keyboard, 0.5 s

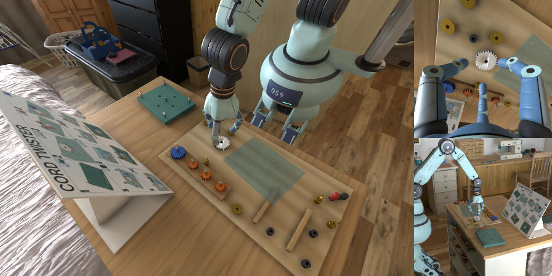R 33 436 378, 0 100 0, 67 0 -74, 62, tips 0 -38 147, 34 19 146, -34 20 147. Base. Camera 1306, -1 78 63, 100 2 0

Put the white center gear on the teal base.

> d4 f9 s1 x1
